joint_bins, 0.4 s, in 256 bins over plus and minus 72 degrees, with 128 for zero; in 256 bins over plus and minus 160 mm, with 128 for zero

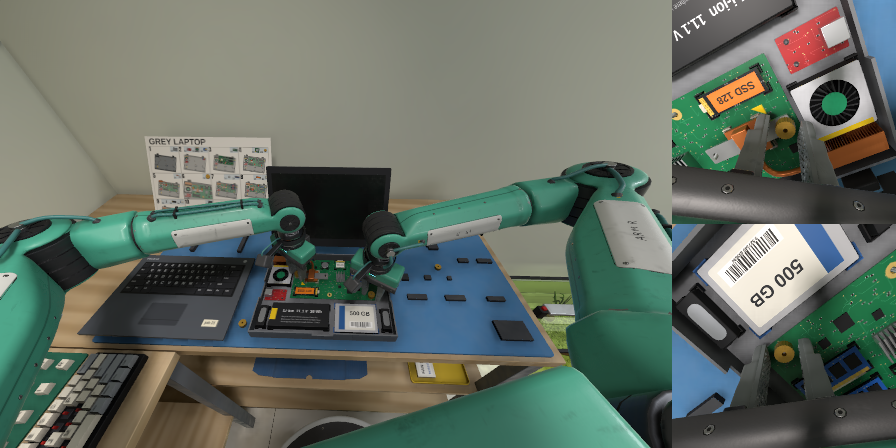R joints 94 48 -106 131 -97 78 128, 419 -179 831, 1 0 -100, 70 72 0, 27. L joints 86 19 -94 102 86 -86 -148, 521 -2 840, -1 0 -100, 78 62 -1, 27. Torso joints 543. Base. Camera 137 -20 1341, 73 -17 -66, -23 -97 0

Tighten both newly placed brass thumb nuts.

129 128 125 128 127 126 38 73 124 128 131 128 125 126 218 57 131 128 128 128
